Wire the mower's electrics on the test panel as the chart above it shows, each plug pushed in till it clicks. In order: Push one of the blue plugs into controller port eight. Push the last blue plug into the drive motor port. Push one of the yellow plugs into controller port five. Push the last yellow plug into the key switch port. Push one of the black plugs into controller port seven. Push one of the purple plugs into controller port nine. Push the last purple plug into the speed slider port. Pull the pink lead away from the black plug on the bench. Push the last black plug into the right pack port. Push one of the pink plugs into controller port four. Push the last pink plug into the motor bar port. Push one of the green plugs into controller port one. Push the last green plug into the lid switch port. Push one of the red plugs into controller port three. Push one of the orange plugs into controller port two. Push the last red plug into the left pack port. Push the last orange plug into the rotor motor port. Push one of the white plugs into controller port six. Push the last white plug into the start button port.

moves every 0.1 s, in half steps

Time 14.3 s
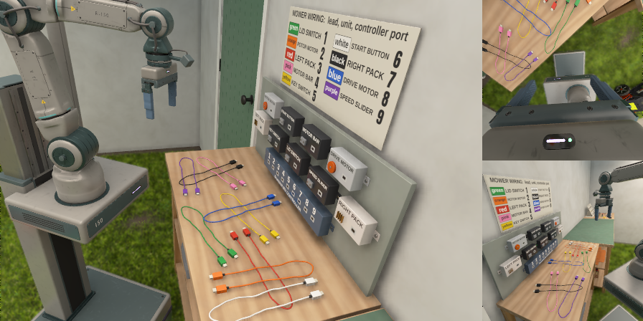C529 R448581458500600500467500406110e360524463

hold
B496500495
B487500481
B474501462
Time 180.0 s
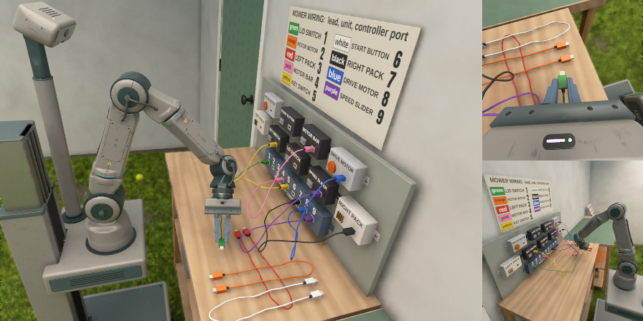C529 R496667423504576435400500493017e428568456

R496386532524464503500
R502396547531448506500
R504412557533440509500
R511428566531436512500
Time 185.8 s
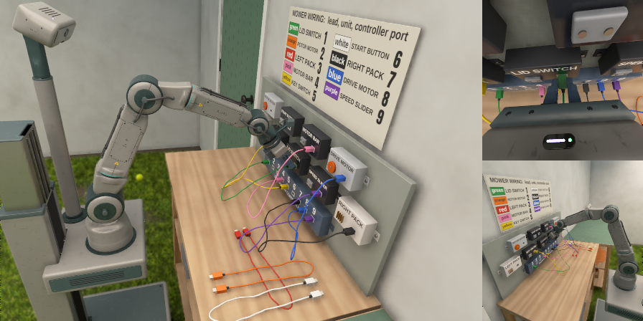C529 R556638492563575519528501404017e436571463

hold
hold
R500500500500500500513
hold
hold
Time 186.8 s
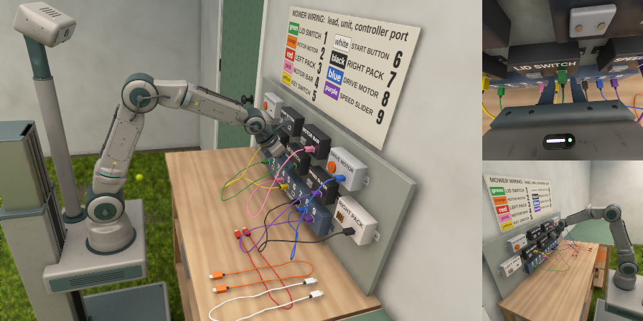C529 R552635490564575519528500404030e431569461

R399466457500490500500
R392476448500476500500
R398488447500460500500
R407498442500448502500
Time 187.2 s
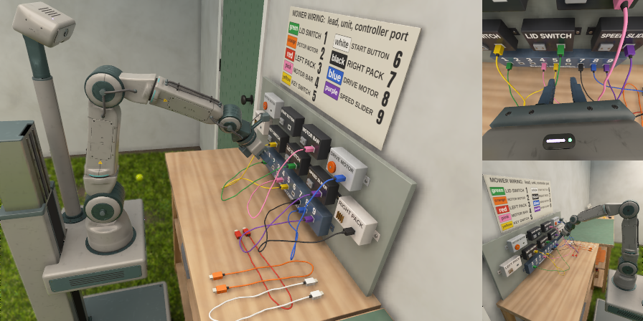C529 R533630482562574526539500408030e411564453

R414504439500440502500
R418510434500432500500
R427516429502428500500
R436522424502426500500
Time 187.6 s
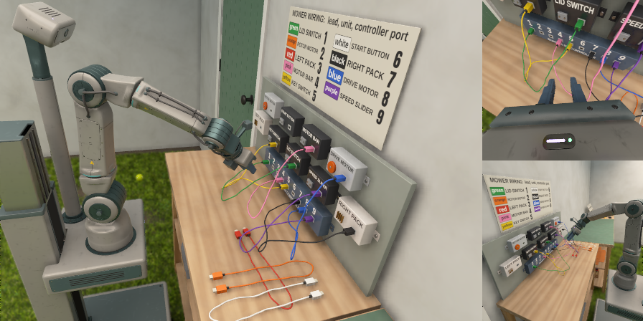C529 R514632467542574552578500437030e406564450

R451528420502424500500
R463540416500424500500
R484552413500424502500
R506566416500428502500
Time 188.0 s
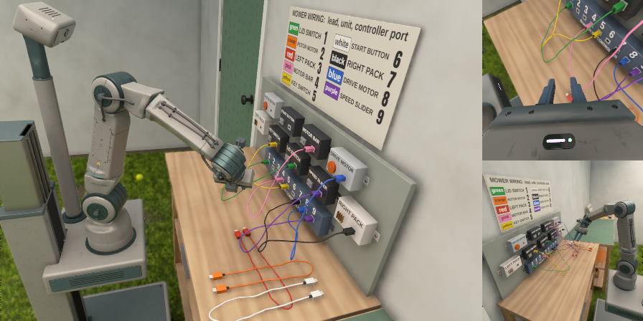C529 R506639451511574566599499485030e424567447

R536580430502440502500
R553582453502458500500
R556570478500480500500e595554485
R541546494498494500500
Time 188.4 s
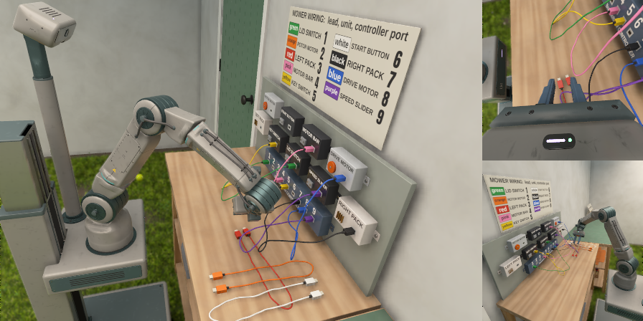C529 R515654440489574567599500516030e450579441

R522522501
R508506501
hold
hold
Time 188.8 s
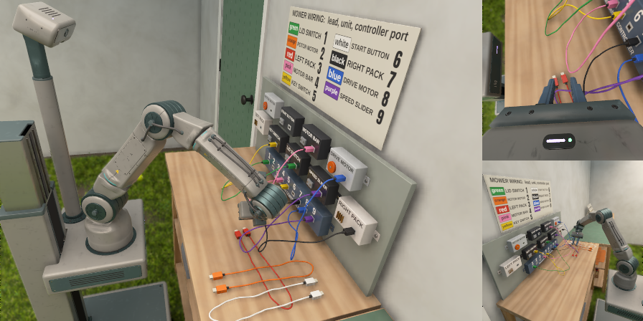C529 R518657440489574566599500516030e453581441

hold
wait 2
R503520510500496500497
R505540521500490500500
R504560531500482500500
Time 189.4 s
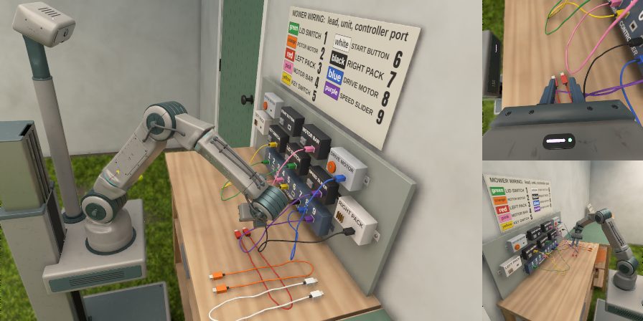C529 R518661442487574566598500519027e455582441

R500566532500476500500
R494570529500478500500
R494570525500484500500
R494558515
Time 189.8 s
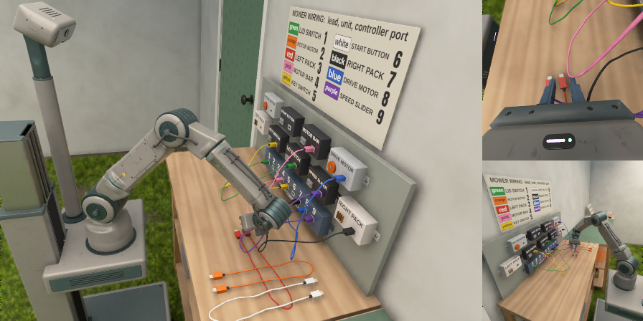C529 R518675448478574563594500533027e462587442

R497546508
R500524500
hold
R500500500
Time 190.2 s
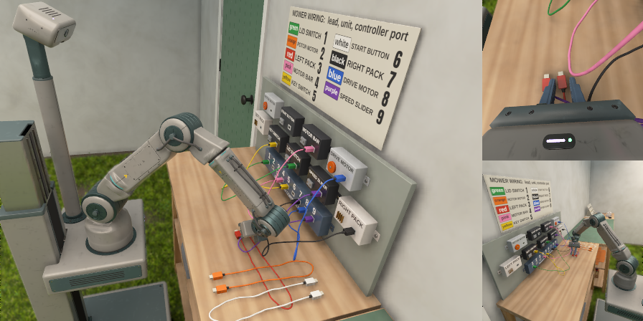C529 R518681449477574563594500534027e464589442

hold
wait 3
R500502500500500500494
R500504500
R500504500
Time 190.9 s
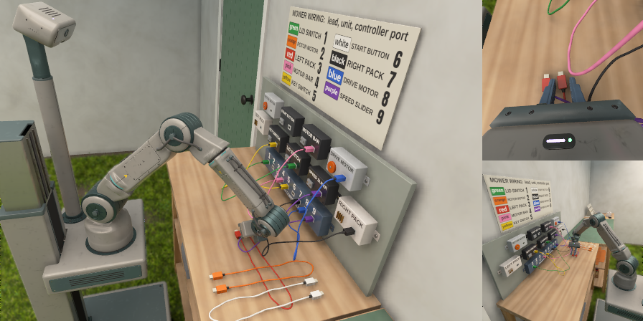C529 R518682449477574563594500534027e464589442

hold
R500500500500500500490
hold
hold
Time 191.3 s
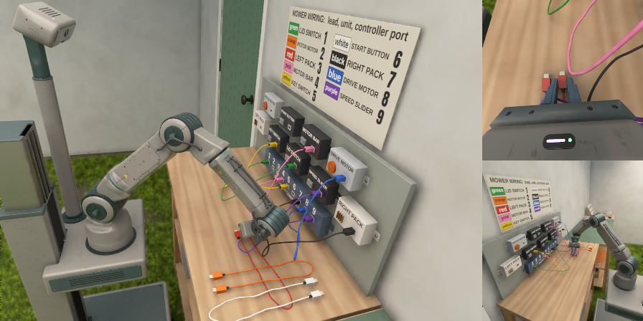C529 R518682449477574563594500534018e464590442

R500500500500500500503
hold
hold
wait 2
R500500500500500500479
